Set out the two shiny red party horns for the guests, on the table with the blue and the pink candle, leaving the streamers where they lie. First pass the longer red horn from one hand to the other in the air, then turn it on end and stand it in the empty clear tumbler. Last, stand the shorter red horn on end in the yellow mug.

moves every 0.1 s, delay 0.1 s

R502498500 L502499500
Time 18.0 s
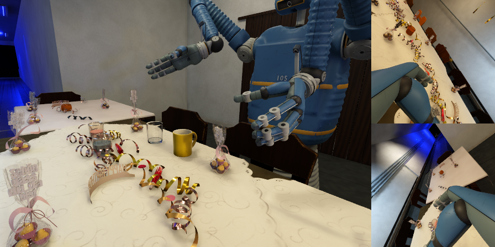C515 R469494516434530431436527572154t526483696i537667699m507668700r478668694e521396610 L549533408405530502492469595154t526517696i537333699m507332700r478331694e620402437

Li499500500m500503500
Li496500500m500531498r500517502
L501498500i493500499m501569477r500566490
Li492500499m503585440r502593454
Li494499499m503561433r504578417
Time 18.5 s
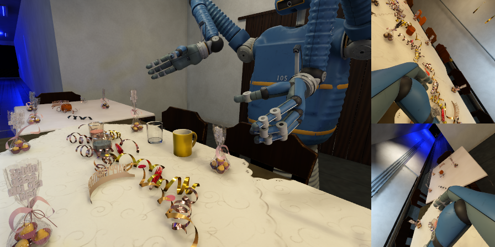C515 R469494516434530431436527572154t526483696i537667699m507668700r478668694e521396610 L549533408405530502493469595131t526517696i531334698m508387686r478379691e620402437

Lm503526453r504536427
Lm501506482
Lm500502490r500500489
Lm500500493
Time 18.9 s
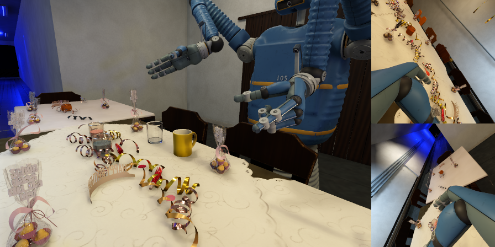C515 R469494516434530431436527572154t526483696i537667699m507668700r478668694e521396610 L549532408405530502492469595111t527518696i527332697m511430627r482436609e620402437

hold
hold
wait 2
Ri498500500m500490500r500498500
Ri495500500m500459492r500469500
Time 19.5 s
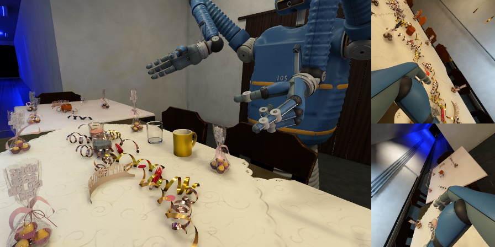C515 R469494516434530431436527572154t526483696i537667699m507668700r478668694e521396610 L549532408405530502492469595111t526518696i527332697m511430620r481436607e620402437

Ri492500499m501420463r501419478
Ri492500499m503419429r503403432
Rm504451438r503436418
Rm502484466r503480440
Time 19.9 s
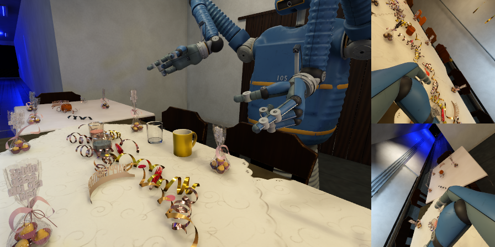C515 R469494516434530431436527572110t526482696i527663699m510573634r481565631e521396611 L549532408405530502492469595111t526518696i527332697m511430620r481436607e620402437

Rm501496489r501499478
Rm500499492r501500493
hold
hold
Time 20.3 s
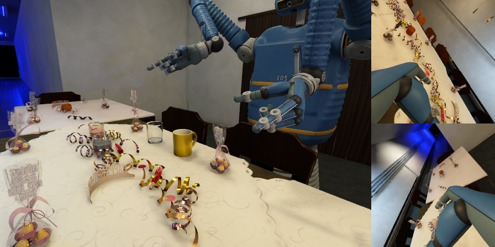C515 R469494516434530431436527572108t526482696i527663699m510570621r482564607e521396611 L549532408405530502492469595111t526518696i527332697m511430620r481436607e620402437

hold
R501498499t500501500i499498500 L501498500t500499500i499505501
R500499496503498501500t500509502i499489501 L498493498498502500500t500491502i499517503
R498500493506496502500t500511502i500488501 L495488497496505499500t500486502i500519502
R495501490510493503500t500516501i500492499 L493484496494507498500t500486502i500515501
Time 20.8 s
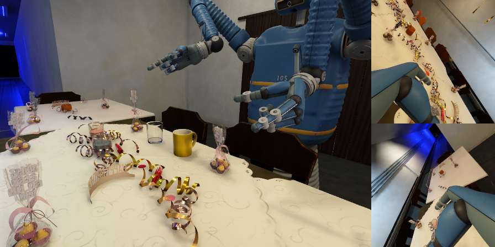C515 R469494516435530431436526572103t527485697i526657700m510570620r482564606e521396610 L549532408405530503493470595105t526516697i526340699m511430620r481436607e620402437

R494502487512491504500t500512500i500492499 L492482496493508498500i500511500
R493502485515489505500t500510500i500490500 L491479495492509498500t500496500i500511500
R493502483516489505500t500511500i500488500 L490478495492509497500i500511500
R492502483517489505500t500511500i500488500 L490477494492509497500t500498498i500511500e508486512
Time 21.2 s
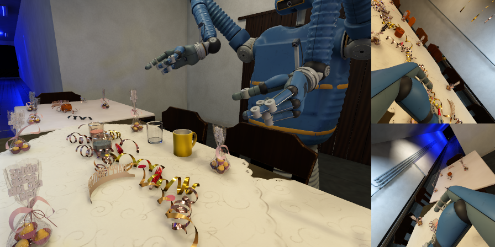C515 R466496510442539429426510566077t527503698i526642700m510570620r482564606e523393606 L545525406407534511504479598079t527500699i527361700m511430620r481436607e625396440

R493503482517489504500t500510500i500489500 L490477495492508497500t500492499i500511500
R493503482517488504500t500510500i500488500 L490477495491508497500t500490500i500511500
R493502482517488505500t500510500i500488500 L490478495491509497500t500489500i500512500
R493502482517488505500t500509500i500488500 L490477495491509497500t500488500i501512500
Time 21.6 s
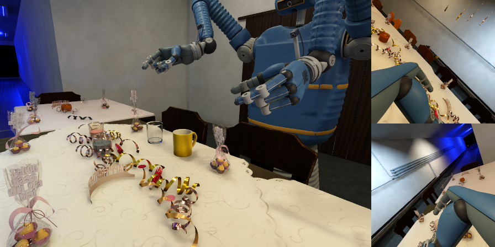C515 R463499503450552430416492554056t527517698i527627700m510570620r482564606e526389601 L540517405410539518515490598064t527493698i527375700m511430620r481436607e629390445

R493502481517489505500t500509500i501489500 L489476494491510498500t500489500i501513500
R493502481517489505500t500510500i500495500 L489475494491509498500t500489500i501513500
R493502481517489505500t500510500i500496500 L489477495492509497500t500489500i501511500e508492505
R493502481517488505500t500499500 L490477496492508497500t500489500i500506500e507492506
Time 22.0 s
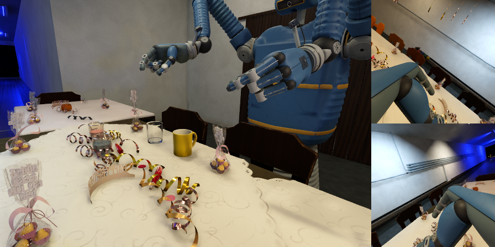C515 R459501496457564436410476537038t527529698i527616700m510570620r482564606e530386593 L536510403414545525528500596042t527479698i528391700m511430620r481436607e634385447

R493502481517488505500t500506499i501489499m500500498r500500498 L490477496492509498500t500488500i500503500e507494503
R493502481517488505500t500505500i500498500m501500500r499500500 L489476495491509498500t500486500e508495500
R493502480516489505500t500512499i500492499m500500498r500500499 L488476495491510497500t500486500e509495499
R493502480516489505500t500502500i499504500m500500501r500500501 L489475494491509497500t500497499i500503499
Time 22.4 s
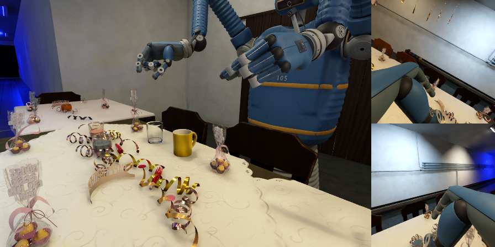C515 R457504490462573444408466518030t527534698i528610700m511570618r482564605e533384588 L532503402419550529538507592027t527465698i528395700m511430620r481436607e637383448

R494502480517489505500r500500501 L490476495492509498500t501491498i502512497m500500496r500500497
R494502480517488506500 L490477496492508498500t500499500i500501500m500500499r500500499
R494502480516488506500 L490477496492508498500t501489498i501508498m500500498r500500498
R494503480516489506500 L489477496492509498500t501481495i502515495m500500495r500500496
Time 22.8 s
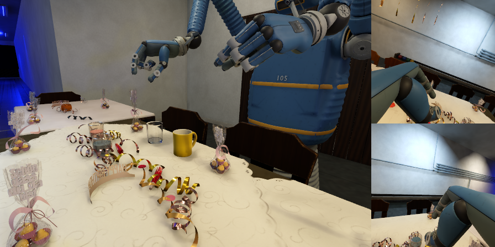C515 R454506483465582455409459495029t527536698i527613700m511570619r482564606e538382578 L527495401425557533550515585013t527455697i530403699m511430617r481435605e642379448

R494503480516489506500 L489477496492509498500t499501500i499497500m500500502r500500501e506500492
R494503479517489506500 L489476496491509498500t499506503i498488503m500500503r500500503e505501493
R494504480516488505500 L489475495491509498500e505501492
R495503479516488505500 L488475496491509498500t500503501m500500501
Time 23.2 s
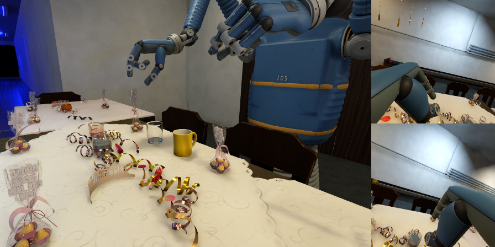C515 R450509475466589470415457469030t527536698i527613700m511570619r482564606e545382564 L522487399432564536562523575013t527453698i529399699m511430619r481436606e648377446

R494504480516488506500 L489476496491509498500
R494504479516488506500 L489477497492509498500
R494505480516489506500 L489477496492509498500
R495504480516489506500 L488476497492509498500
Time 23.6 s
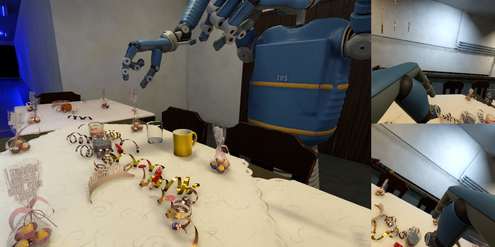C515 R447511469465592483423461450030t527536698i527613700m511570619r482564606e548383554 L518480398439570537570527565015t527454698i528396700m511430620r481435607e651377444

R495505480516488506500 L489476497492509498500
R495504480516488506500 L490478498492508499500
R494505480515488506500 L491480498493507499500
R495505479515488507500 L492483499494506499500
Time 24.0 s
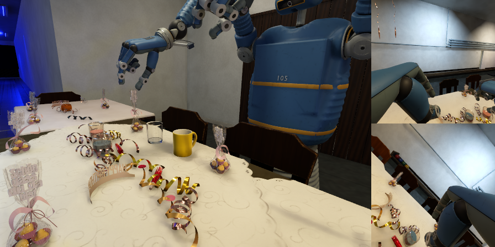C515 R444514462461592497435470431030t527536698i527613700m511570619r482564606e554387541 L514472396446576536579531553015t527454698i528396700m511430620r481435607e651377443

R494506480515488507500 L493485499495505499500
R495506481515489506500 L493487500495505500500
R495505483514490505500 L494487500496504500500
R497504485512491505500 L495489500496503500500
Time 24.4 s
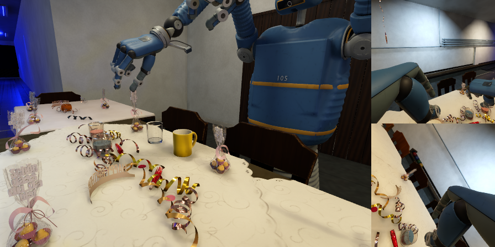C515 R441517455454588511449484415030t527536698i527613700m511570619r482564606e558396527 L511467395451580535584533543015t527454698i528396700m511430620r481435607e647378445

R497503488510492505500 L497490501497503499500
R498502491507494504500
R498501494505495503500
R499500497
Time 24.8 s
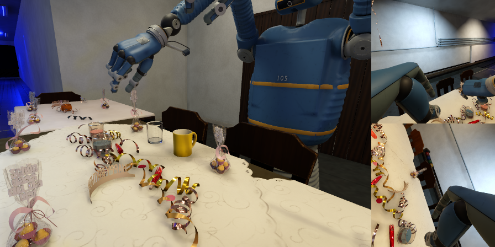C515 R440518450449584518458493410030t527536698i527613700m511570619r482564606e559400522 L510464395453582534586533539015t527454698i528396700m511430620r481435607e646378446

hold
hold
R501498501500500500500
hold
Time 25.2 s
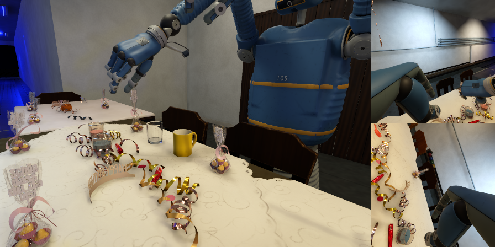C515 R439518449447583518460495408030t527536698i527613700m511570619r482564606e559401521 L510464395453581534586533540015t527454698i528396700m511430620r481435607e646378446

hold
hold
hold
R501498503 L501497502
L501496503
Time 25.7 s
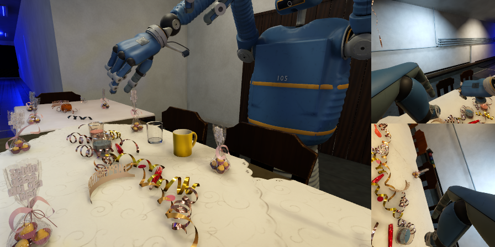C515 R439518449447583519460495408030t527536698i527613700m511570619r482564606e559401521 L510464395453581534586533540015t527454698i528396700m511430620r481435607e646378446

R501497503
hold
hold
hold
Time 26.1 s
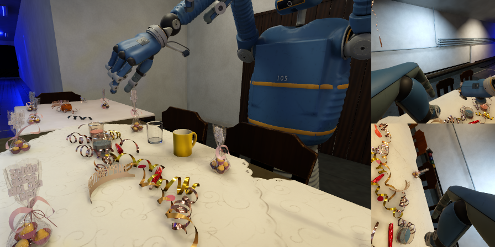C515 R439518450447583519460495408030t527536698i527613700m511570619r482564606e559400522 L510463395453581534586533540015t527454698i528396700m511430620r481435607e646378446

R500499501 L500499501
R500503502e494512496 L501503501e492511494
R501508502e494518496 L501508502e492517494
R501516502e494525496 L501515502e493524494
R501521501e494530496 L500521502e492529494
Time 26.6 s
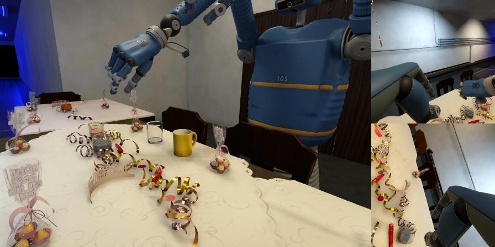C515 R439520450447583519460495408030t527536698i527613700m511570619r482564606e559402522 L510465395453581534586533540015t527454698i528396700m511430620r481435607e646380446

R500526501e493534495 L500526501e492531493
R500527501e493534495 L501528501e491532493
R500525501e494533495 L501525501e492531494
R501522501e494532496 L501522501e492530495
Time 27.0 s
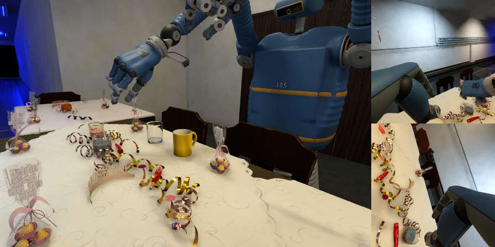C515 R439529450447583519460495408030t527536698i527613700m511570619r482564606e559411521 L509475395453581534586533540015t527454698i528396700m511430620r481435607e646388446

R501522502e494531496 L501521502e492530495
R501522502e494531496 L501522502e492530495
R501522501e494531496 L501522502e492530495
R500522501e494531496 L501523501e492530495
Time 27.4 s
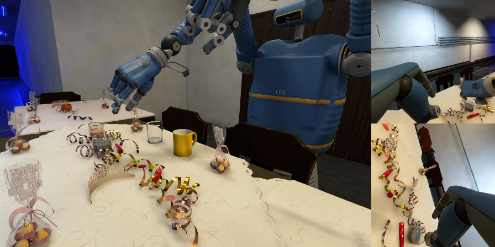C515 R439540450447583519460495408030t527536698i527613700m511570619r482564606e559422521 L510485395453581534586533540015t527454698i528396700m511430620r481435607e646400445

R500521501e494531496 L501521501e492529496
R501521501e494531496 L501521501e492529495
R501521501e494531497 L501521502e492529495
R501521501e494531497 L501521502e492530495
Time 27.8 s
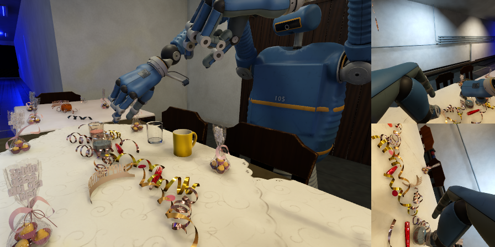C515 R439547450447583519460495408030t527536698i527613700m511570619r482564606e559429521 L510493395453581534586533540015t527454698i528396700m511430620r481435607e646406445

R500522502e494532497 L500522501e492530495
R500522502e494531497 L500522501e492530495
R501521501e495531497 L500521501e492529496
R501521501e495531497 L501521502e493529496
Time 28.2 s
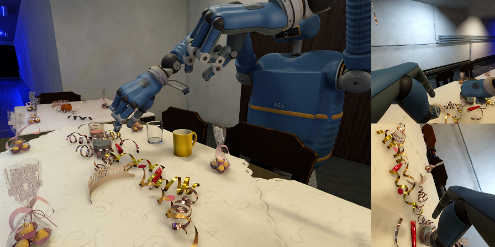C515 R439556450447583519460495408030t527536698i527613700m511570619r482564606e559438521 L509502395453581534586533540015t527454698i528396700m511430620r481435607e646415445

R501520501e495530497 L501520502e493529497
R500516501e496529498 L501517502e493528497
R500511501e496523498 L501511501e493523497
Re496515497 Le493515497
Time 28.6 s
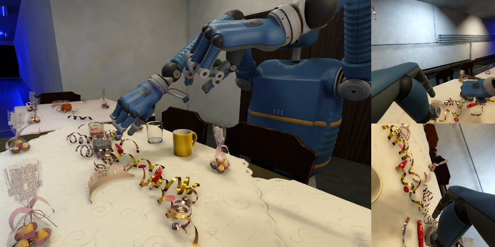C515 R439564450447583519460495408030t527536698i527613700m511570619r482564606e559446521 L510510395453581534586533540015t527454698i528396700m511430620r481435607e646424446

hold
hold
hold
hold
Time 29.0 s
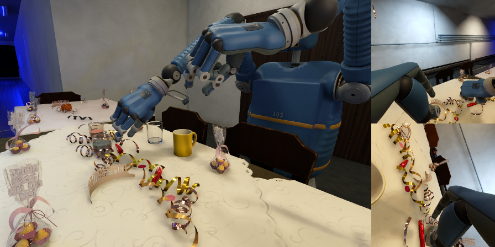C515 R439565450447583519460495408030t527536698i527613700m511570619r482564606e559448521 L510511395453581534586533540015t527454698i528396700m511430620r481435607e646426446

hold
hold
R500500502
R498502502
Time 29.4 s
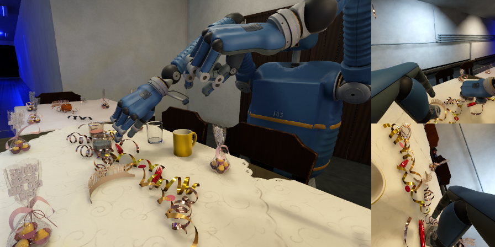C515 R439566450447583519460495408030t527536698i527613700m511570619r482564606e559448521 L510511395453581534586533540015t527454698i528396700m511430620r481435607e646426446

R497504502
R497505501
R497505501
R497504501
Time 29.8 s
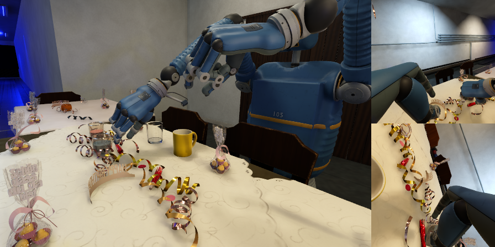C515 R438568450447583519460495408030t527536698i527613700m511570619r482564606e558449521 L510511395453581534586533540015t527454698i528396700m511430620r481435607e646426446

R497504502499501500500
R497504502
R497504502
R497504501
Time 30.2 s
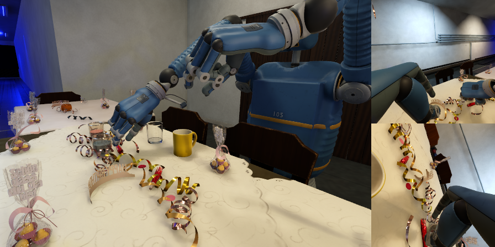C515 R437570450447583519459495409030t527536698i527613700m511570619r482564606e556451521 L510511395453581534586533540015t527454698i528396700m511430620r481435607e646426446

R497504501
R497504501
R498503502500501501500
R498503502
